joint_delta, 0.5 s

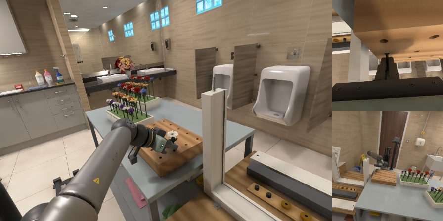R joints -89 -63 -58 130 -92 62 59, 502 -87 212, 79 -2 -61, 2 100 0, 5. Torso joints 254. Base. Camera 195 -524 566, 52 78 -35, 81 -58 -10

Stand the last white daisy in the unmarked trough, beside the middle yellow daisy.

R498516537457549523464495
